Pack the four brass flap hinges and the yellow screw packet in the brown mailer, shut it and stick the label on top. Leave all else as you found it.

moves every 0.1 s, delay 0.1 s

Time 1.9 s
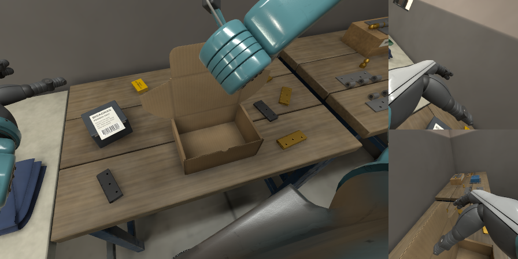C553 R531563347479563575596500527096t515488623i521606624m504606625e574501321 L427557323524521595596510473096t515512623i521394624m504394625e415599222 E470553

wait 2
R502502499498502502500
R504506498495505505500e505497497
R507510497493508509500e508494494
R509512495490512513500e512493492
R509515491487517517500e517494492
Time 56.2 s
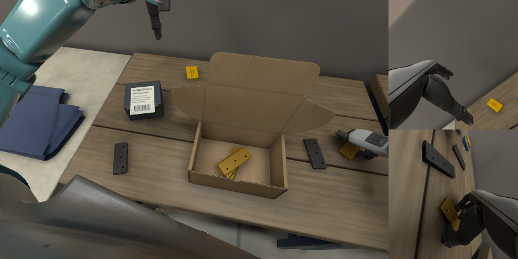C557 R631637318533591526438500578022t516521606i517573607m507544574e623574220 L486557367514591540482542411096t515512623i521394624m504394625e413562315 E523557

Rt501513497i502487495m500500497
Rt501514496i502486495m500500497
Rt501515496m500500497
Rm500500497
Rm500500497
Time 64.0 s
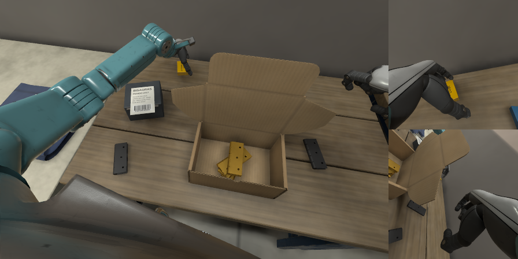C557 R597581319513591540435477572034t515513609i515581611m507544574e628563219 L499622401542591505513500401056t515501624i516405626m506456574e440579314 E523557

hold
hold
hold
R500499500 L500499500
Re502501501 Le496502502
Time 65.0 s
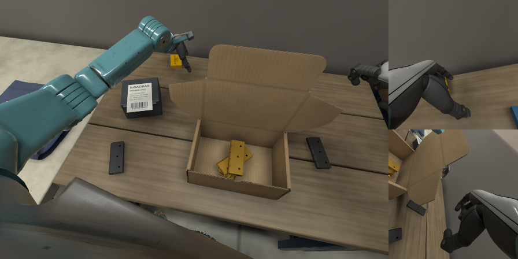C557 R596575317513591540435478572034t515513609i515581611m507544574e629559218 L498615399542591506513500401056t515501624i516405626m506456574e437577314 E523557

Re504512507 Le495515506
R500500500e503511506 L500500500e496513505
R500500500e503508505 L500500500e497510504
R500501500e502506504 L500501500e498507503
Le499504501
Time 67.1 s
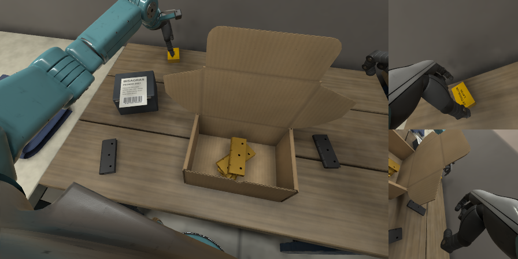C557 R595566314513591540435478572034t515513609i515581611m507544574e630557218 L484606409524597502507500400056t515501624i516405626m506456574e438567320 E523557

hold
L500509502500501500500
L499518504
L500522504
L501520503
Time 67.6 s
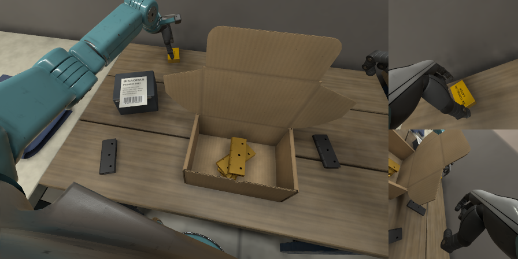C557 R595566314513591540435478572034t515513609i515581611m507544574e630557218 L484611410524597501507500400056t515501624i516405626m506456574e440567320 E523557

L501518501
L501516500
L501510500
hold
hold
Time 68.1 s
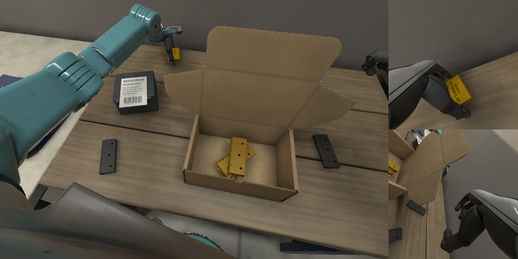C557 R595566314513591540435478572034t515513609i515581611m507544574e630557218 L484618411524597502506500400056t515502624i516405626m506456574e443569320 E523557

Lt500497500i500501500
Lt500494499i499507498
Lt500490493i499510491
Lt500487487i500511488
Lt500490494i500504499
Lt500494504i501505506m500500498
Lt500495509i501512507m500500497
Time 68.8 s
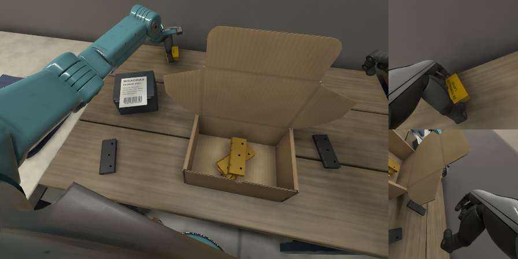C557 R595566314513591540435478572034t515513609i515581611m507544574e630557218 L484618411524597501507500400043t515491616i514410619m506456574e443569319 E523557

Li502514502m500500497
Lt501491500i501514496m500500497
Lt501488496i501512496m500500497
Li501510497m500500497
L500501500i501509499m500500497
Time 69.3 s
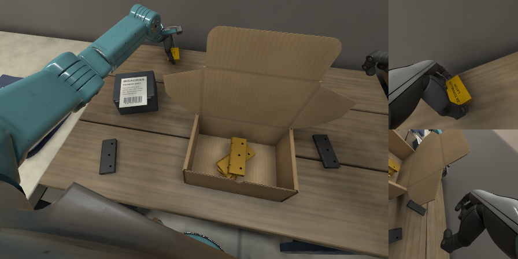C557 R595566314513591540435478572034t515513609i515581611m507544574e630557218 L484618411524597501507500400043t516493622i515414621m506456569e443569320 E523557

Lt499492498m500500497
hold
L500497500500502500500t498494498m500500497
L500491500501504501500
L500485499502508501500
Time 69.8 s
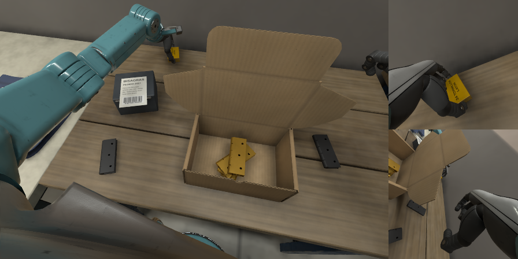C557 R595566314513591540435478572034t515513609i515581611m507544574e630557218 L484618411524597501505500400041t516490621i515411621m506456565e443569320 E523557

L499482496503513502500m500499498
L497480492504516503500
L496477488504518503500
L495474483504519503500
L494472478503519503500
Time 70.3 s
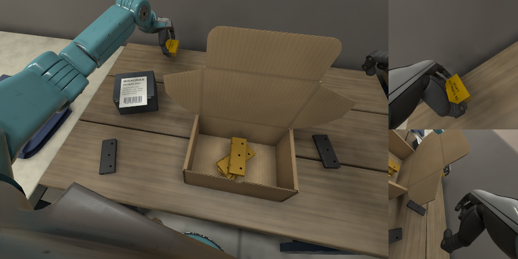C557 R595566314513591540435478572034t515513609i515581611m507544574e630557218 L483607407520598502479506402042t516490621i515411621m506455562e435568319 E523557

L493470474503519504500e469492494
L493469471503519504500e468489493
L492466467503519504500
L492465463502520504500
L492464459501519504500
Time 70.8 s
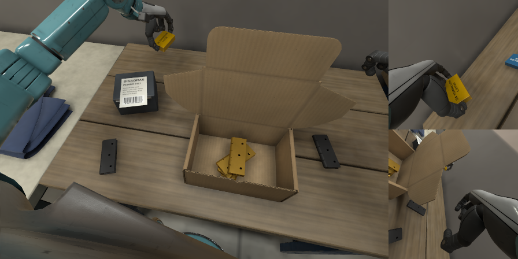C557 R595566314513591540435478572034t515513609i515581611m507544574e630557218 L479591392513599503447509416042t516490621i515411621m506455562e419564315 E523557

L493464457501519504500
L494464455501518504500
L495465455501517503500
L496466454501517503500
L498467453500516504500
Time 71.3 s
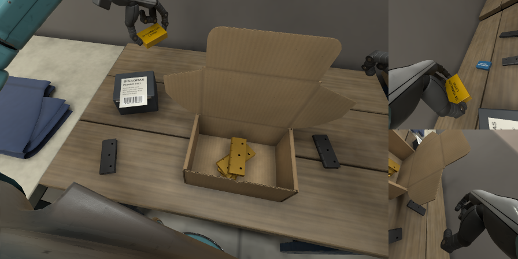C557 R595566314513591540435478572034t515513609i515581611m507544574e630557218 L475573369507600503422507438042t516490621i515411621m506455562e405557310 E523557

L500469452500516504500
L502470451500515503500
L505472450500515503500
L508474449499514504500
L512478449499514503500t500494499
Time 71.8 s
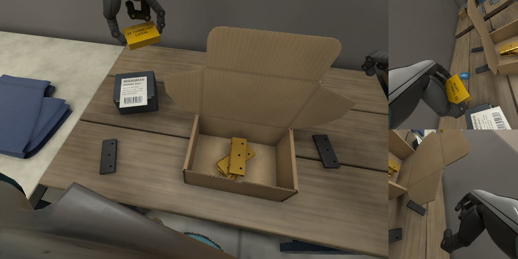C557 R595566314513591540435478572034t515513609i515581611m507544574e630557218 L476558344501600504407502462042t516490621i515411621m506455562e399550308 E523557

L517481448498514503500
L522487449498513503500
L528493451498511503500
L534501455497510502500
L539509460497508501500
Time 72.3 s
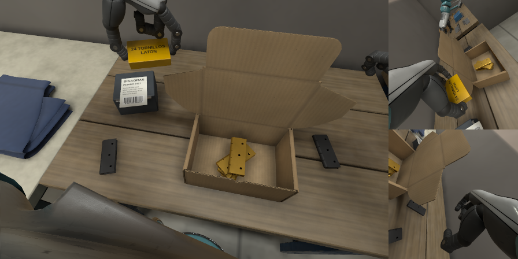C557 R595566314513591540435478572034t515513609i515581611m507544574e630557218 L486551317496600503401496484042t516490621i515411621m506455562e407548315 E523557

L541517466496506501500
L542523471496504500500
L542529478496502499500
L542534483496500498500
L540538488496497498500
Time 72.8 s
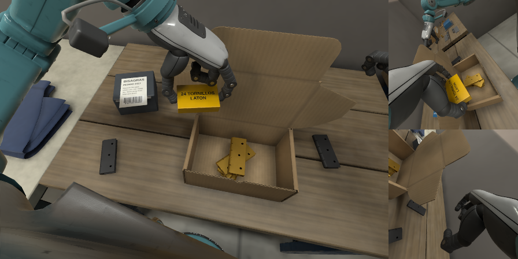C557 R595566314513591540435478572034t515513609i515581611m507544574e630557218 L507563302494600497400494493042t516490621i515411621m506455562e428552323 E523557

L538541492496496498500
L535544495496494497500
L532547498496492496500
L526549500495490496500
L519549502495488496500
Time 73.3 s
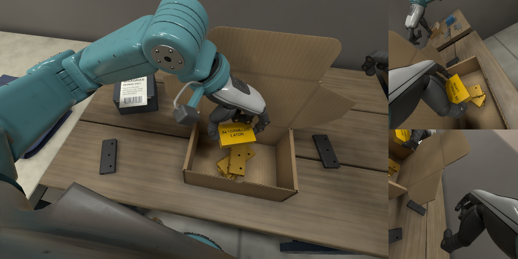C557 R595566314513591540435478572034t515513609i515581611m507544574e630557218 L526585298499599489401497483042t516490621i515411621m506455562e440567320 E523557

L512543502496489496500
L506533502497491497500
L501525502
L500520501
L500514500500499500500
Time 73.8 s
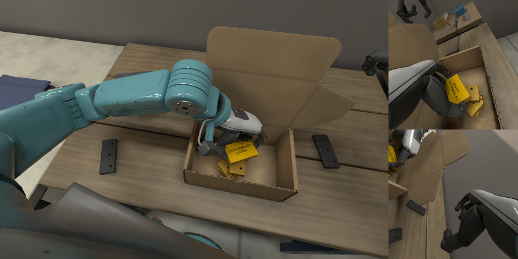C557 R595566314513591540435478572034t515513609i515581611m507544574e630557218 L531603298505598484405500469042t516490621i515411621m506455562e438580313 E523557

L500507501
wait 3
Lt499496500i500507500
Lt499500500i500501500
Lt500501502i500499502
Li500498503
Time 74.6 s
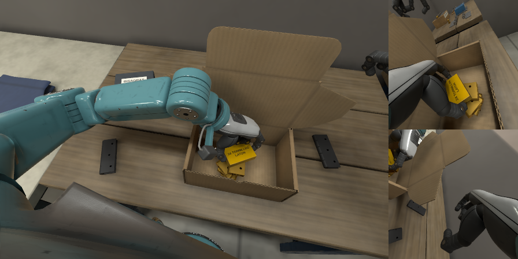C557 R595566314513591540435478572034t515513609i515581611m507544574e630557218 L531606298505598483405500469043t516491621i515411621m506455562e437581311 E523557

Lt499501502i500498504
Lt500502501i500498503
Lt502507501i500496501m500501504
Lt501507501m500501506
Lt499506501i500498500m500499507
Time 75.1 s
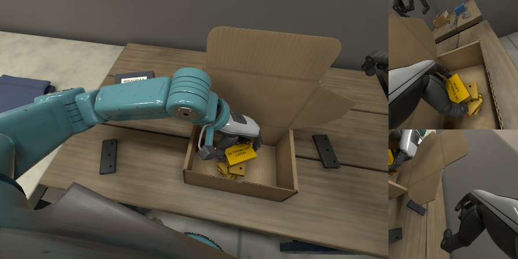C557 R595566314513591540435478572034t515513609i515581611m507544574e630557218 L531606298505598484405500469049t516495624i515406625m506456563e437581311 E523557

Lm500500506
Li500501500m500500506
Lt500501500i500501500m500501504
L500494499501501500500
L500483499503503499500m500500501
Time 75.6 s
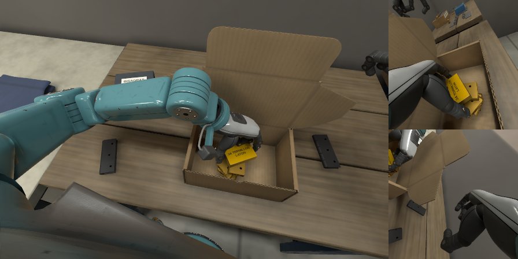C557 R595566314513591540435478572034t515513609i515581611m507544574e630557218 L531606298505599484405500469055t515501625i515405625m506456573e437581311 E523557

L500469498506505499500
L499456498508507499500
L498449498508507498500
L497446499508506498500e512468519
L495446499508506498500
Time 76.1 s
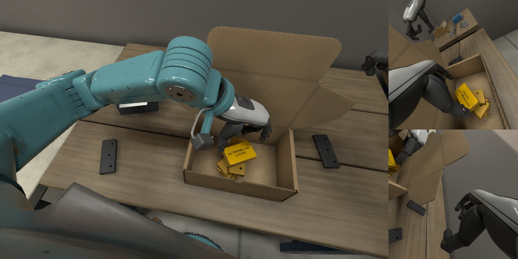C557 R595566314513591540435478572034t515513609i515581611m507544574e630557218 L530589298507600493403505478056t515501625i515405625m506456574e441573317 E523557

L494446500507506498500
L493446502506505497500
L491446505506504497500
L488448508506502497500
L485449511506501497500
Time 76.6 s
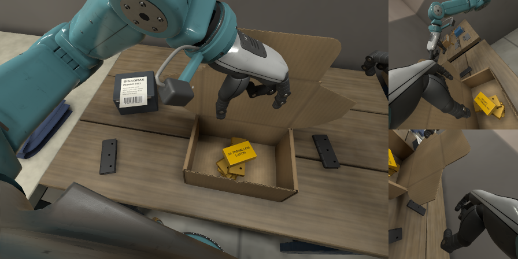C557 R595566314513591540435478572034t515513609i515581611m507544574e630557218 L527560299512599506401512488056t515501625i515405625m506456574e446555325 E523557

L482452517506501496500
L479457523506499495500
L476468531506497495500
L474481539506494495500
L475497544505491495500
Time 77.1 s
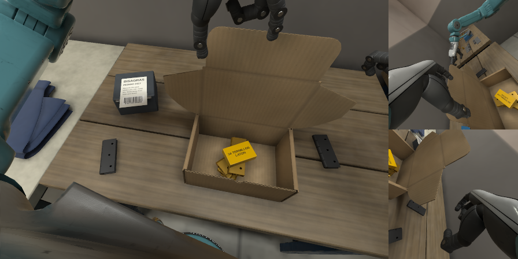C557 R595566314513591540435477572034t515513609i515581611m507544574e630557218 L518537309519597517403521489056t515501625i515405625m506456574e438543326 E523557

L477512545504490495500
L481524544503489495500
L485531541503487495500
L489536539502486496500
L491539537502486496500
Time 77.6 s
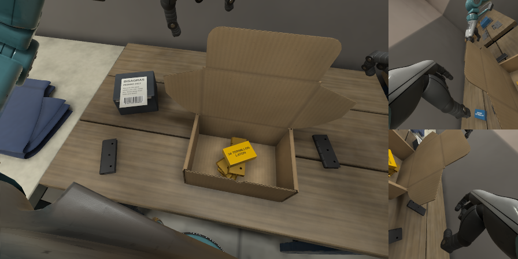C557 R595566314513591540435478572034t515513609i515581611m507544574e630557218 L507544333524593527409531473056t515501625i515405625m506456574e419553319 E523557

L493540535502485496500
L494539533502484497500
L496533527501486497500
L498524520501489498500
L499513512501492499500
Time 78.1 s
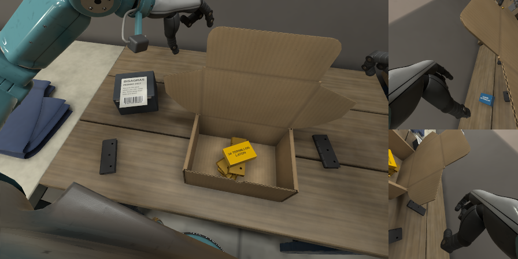C557 R595566314513591540435478572034t515513609i515581611m507544574e630557218 L503563351522591535421537451056t515501625i515405625m506456574e412564312 E523557

L500505505
hold
hold
hold
R500497500 L500497499
R500491500e498495501 L500492499e501495498
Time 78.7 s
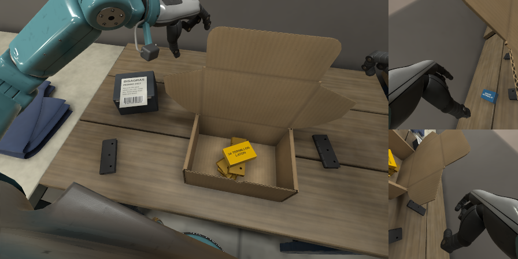C557 R595566314513591540435478572034t515513609i515581611m507544574e630557218 L503566354520591537425538446056t515501625i515405625m506456574e412567311 E523557

R499485500e496489500 L500485500e502490496
R499481499e496484499 L499480499e501484495
R500479499500501499500e496481499 L499478499e501480496
R501474500e496479500 L500474500500500500500e502477497
R500472500e496478501 L501473500e502477497
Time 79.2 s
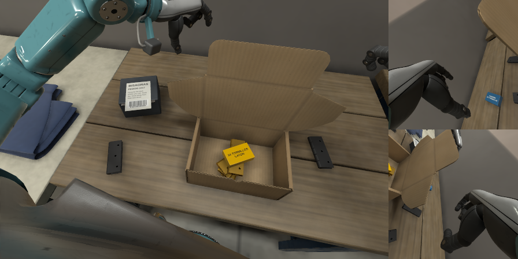C557 R596565317514591540435478573034t515513609i515581611m507544574e629559222 L504565356520591537425539446056t515501625i515405625m506456574e414568313 E523557

R500474499e496478500 L500474500e502478497
R500477500e496479499 L500477500e501479496
R500478500e496479499 L500478500e500478496
R500479500e497479499 L500479500e500478496
R500480500e497479498 L500479500e500479496
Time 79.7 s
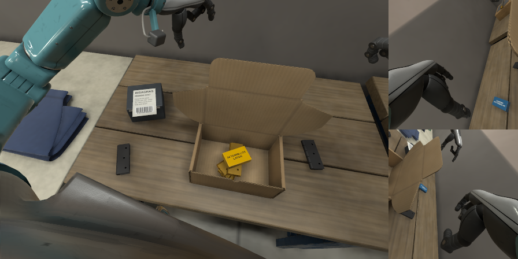C557 R598564320514591540435478573034t515513609i515581611m507544574e629559226 L506564360520591537425539446056t515501625i515405625m506456574e417568315 E523557

R500479500e497479499 L500479500e501479496
R500478500e497479499 L500478500e501479497
R500479501e497480499 L500479500e501480497
R500479501e497480500 L501480500e501480497
R500480500e497480499 L500481501e500480496
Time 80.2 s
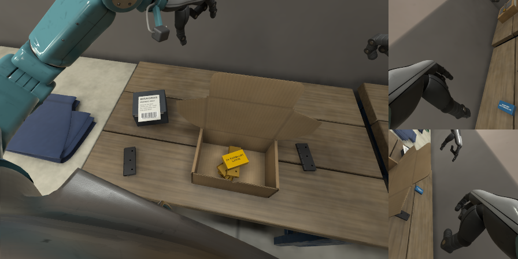C557 R599564324514591540435478573034t515513609i515581611m507544574e628560228 L507564363520591537425539446056t515501625i515405625m506456574e419568316 E523557

R500479500e497479499 L500479501e500479497
R500479500e497479499 L500479500e500479497
R500479500e497480500 L500478500e501479497
R500479500e497480500 L500479500e501479497
R500479501e497479500 L500479500e501479497
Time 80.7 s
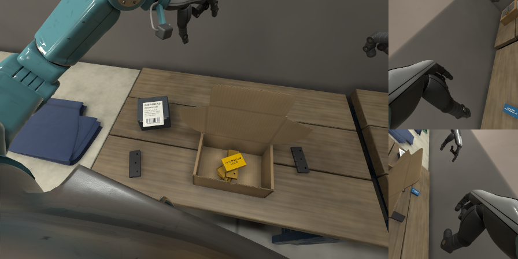C557 R600565326514591540435478573034t515513609i515581611m507544574e628560230 L508565366520591537425539446056t515501625i515405625m506456574e421569317 E523557

R500479501e497479500 L500479500e501479497
R500480500e497480499 L500480501e501479497
R500484500e497481498 L500484501e500481496
R500489500e498487499 L501489500e500487497
hold
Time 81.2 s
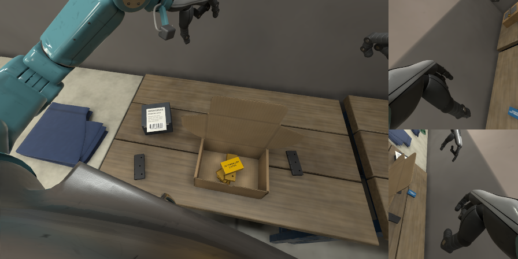C557 R601567328514591540435478573034t515513609i515581611m507544574e627562232 L509567368520591537425539446056t515501625i515405625m506456574e422570317 E523557

L500499500
hold
hold
hold
R500499500
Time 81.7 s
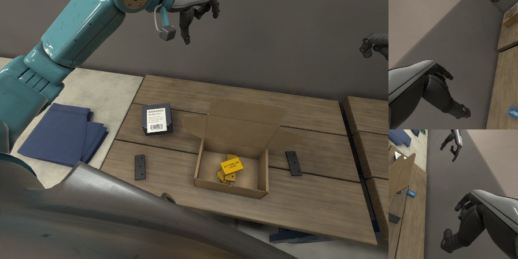C557 R601567328514591540435478573034t515513609i515581611m507544574e627561232 L509567368520591537425539446056t515501625i515405625m506456574e422569317 E523557

hold
Lt500502500i500498500
Lt500505500i500494500
Lt500508499i500492499
Lt500508498i500493498
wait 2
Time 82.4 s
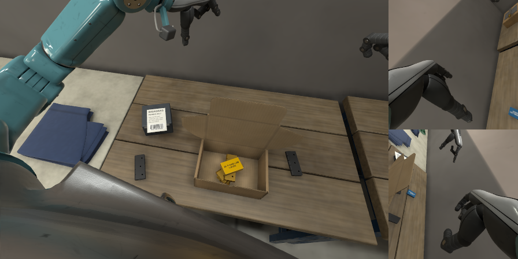C557 R601567328514591540435478573034t515513609i515581611m507544574e627561232 L509567368520591537425539446067t515509624i515398625m506456574e422569317 E523557

hold
Lt500501500
hold
hold
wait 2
Le496493501
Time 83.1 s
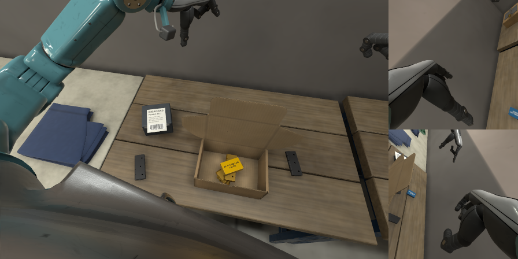C557 R601566328514591540435478573034t515513609i515581611m507544574e627561232 L509567368520591537425539446070t515512623i515399625m506456574e422569317 E523557

Le490485502
Le487479503
L500500500e487479503
R499500500500501501500t500496506i500504506 L500503499499499499500t500496501i500503500e490484502
R496500501499504504500t501493512i500509514 L501510497498497498500t500490501i500509500e493497498
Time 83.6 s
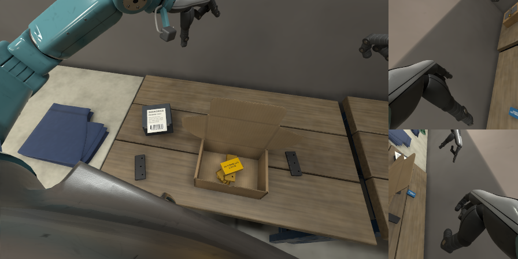C557 R601567328514591540435478573034t515513609i515581611m507544574e627561232 L509567368520591537425539446070t515512623i515399625m506456574e418562318 E523557

R492501503499508506500t497490514i500507513 L501518494498495496500t500489501
R487502505500512508500t501493509 L501525490498493493500t500494500
R483503505500515509500t503496504i500502502 L500529486498491491500t500495500
R480503506501517510500t503499501 L499530482498491489500t500495500i500503500
R478503507502517510500t501499500 L498529479498491488500t500497500i500500501
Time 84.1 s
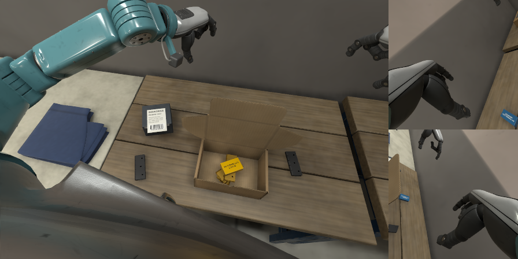C557 R595568330510592537454471584049t516503624i515591625m507544574e625563233 L510579363526589537437544436053t515500624i515408625m506456574e414567314 E523557

R475504507502517510500t498499500 L496528477498491488500i500499500
R473505508502517510500 L496526477498492488500i500499500
R470508508503517510500 L496525477498493487500
R468510508505516511500 L496524478499493487500
R467511508507514512500 L496523479499493487500e494524467
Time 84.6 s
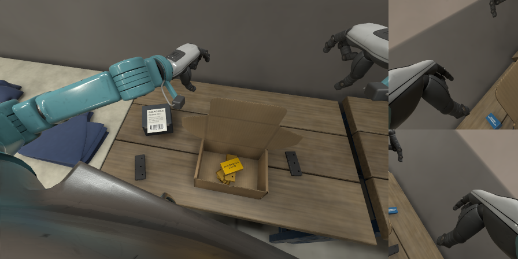C557 R581571334504592539487461591051t515501625i515592625m507544574e618571240 L508592351540583538458554427051t515498624i515408626m506456574e409580301 E523557

R470513507508511513500 L497522481499493486500e496523466
R476515506509509514500 L498522484498493486500e499523463
R482515505510507515500 L498521486498493486500
R487515503510505516500 L498520488499494486500
R492514502510503517500 L499520490499494487500
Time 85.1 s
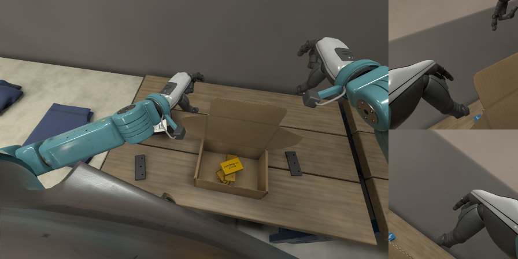C557 R567578338490584553515448584051t515501625i515592625m507544574e605586241 L507603342555572541482559421051t515498624i515408626m506456574e407593282 E523557

R495513501510502517500 L500519492499494487500
R497512501510502517500 L501518494499494486500
R498511500509502517500 L501518496499495486500
R498510499509501518500 L502517497499495486500e525515460
R499510499508501518500 L503515499498495485500e530514462
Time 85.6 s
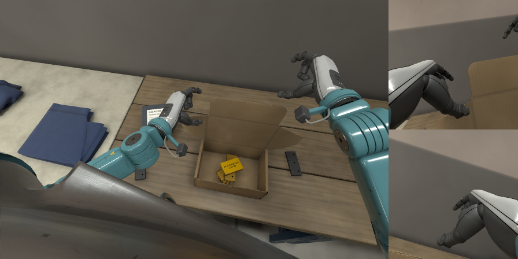C557 R564583339468567567535442574051t515501625i515592625m507544574e597598230 L508612339567558546504559419051t515498624i515408626m506456574e415603260 E523557

R500510499508501518500 L504514500498495486500e534512464
R500509499507501517500 L505512500499495487500e537509467
R499508499506501516500 L505510500499496489500e536506472
R499505499505501513500 L504507500499497492500e530503479
R500505498503501508500 L503505501499498495500e520502488
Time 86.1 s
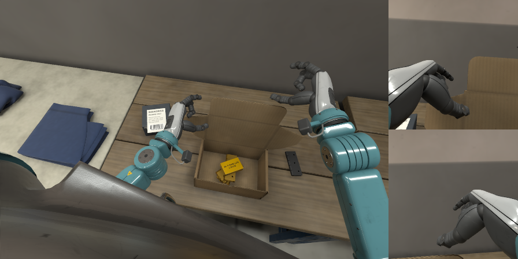C557 R563587339452545575553447566051t515501625i515592625m507544574e587605221 L510618339575543550524553419051t515498624i515408626m506456574e432608242 E523557

R499509496501500504500 L502502502e507501499
R498510493500500501500 L501500503500500499500e498501505
R498506490
R498502487 L500500501
R497502484
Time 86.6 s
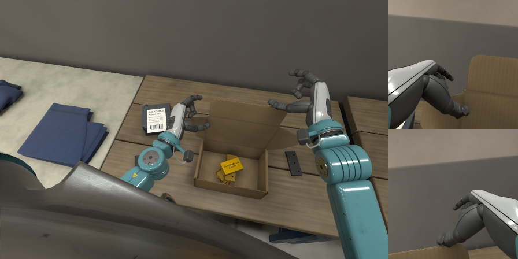C557 R562590335450541576556449565050t516502625i515592625m507544574e584607216 L511619340576541551527552419051t515498624i515408626m506456574e436609240 E523557

R496504482
R496505481
R496508480t498498499
R496511481
R496514482t497495499
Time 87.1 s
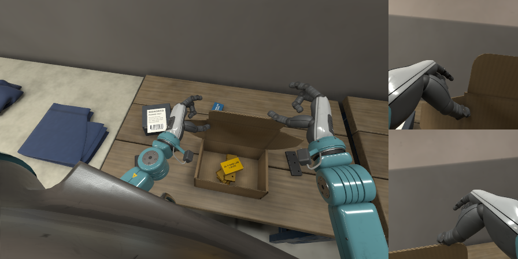C557 R560592326450541576556448565046t517506625i515592625m507544574e582608207 L511619340576541550526552418054t516501624i515408626m506456574e436609240 E523557

R496517484 Lt499496501
R496521485t495492499
R497523487t494492498 Lt499496501
R498524490
R498524493t494495499 Lt499496500
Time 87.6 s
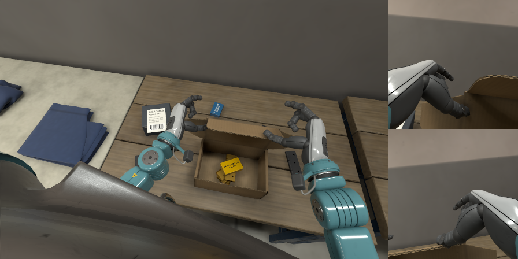C557 R558600317450541576556449565051t516501624i515592625m507544574e578608196 L511619340576541550526552418052t515499625i515408626m506456574e436609240 E523557

R499524496
R499523498
R500523500 Lt500497500
R500523502t496497499
R502516502t496497499 L495499500e493499502
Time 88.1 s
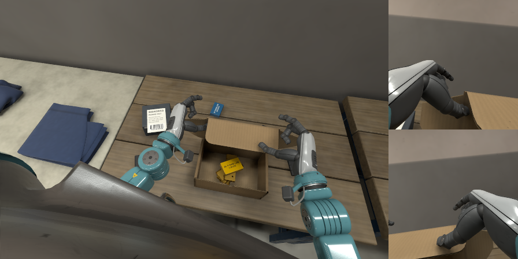C557 R558611316450541576557449565052t515501624i515592625m507544574e575608192 L511619340576541551526552419051t515498624i515408626m506456574e436609240 E523557

R506498500t496498499 L485497498501500501500e476495504
R515483499500500497500t496498500 L474496497502500505500e464491505
R529479501500500493500t497500500 L467495499503501511500t499500500e457488508
R543484506499499488500 L464495502505501516500t500502500e454484512
R551493511499499485500t498502500 L465496505506501518500
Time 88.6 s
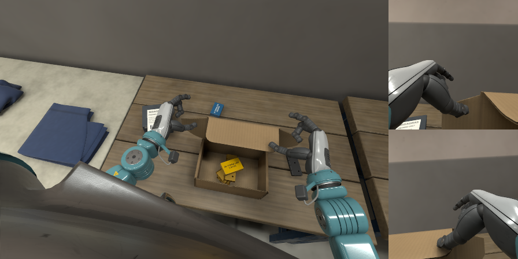C557 R567607316453544576553445565053t513499624i515592625m507544574e582607192 L500617339572547552520557420049t515496624i515408626m506456574e423606243 E523557

R553500513499500483500 L469499510506500519500
R553502514499500482500t501502500 L478506519506500519500t500501500
R548507517498499482500t503502501 L489512526505500517500
R538520522498500484500 L500515528504500513500
R525531525499500486500 L508515523503500509500
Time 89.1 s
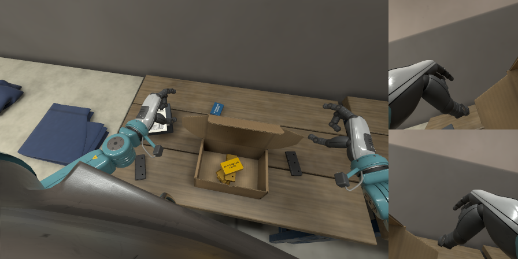C557 R594609323468559574533434567051t514501624i515592625m507544574e606595199 L487620348554562557499568427050t515498624i515408626m506456574e407599254 E523557

R511534523499500490500t501500500 L513513514e513507516
R500529518499500493500 L513509506e511506510
R492522510 L508504502e507504504
R490514503 Le502502501
R494507500
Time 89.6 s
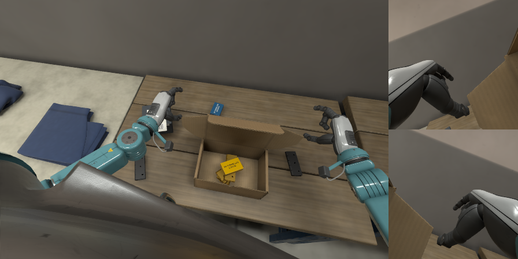C557 R596624332476564573524431568051t515502624i515592625m507544574e604597210 L492625354551563558496569428050t515498624i515408626m506456574e413602261 E523557

hold
R500500500
hold
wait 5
R496500496 L502500496
R493500493501500499500 L503500491500500501500
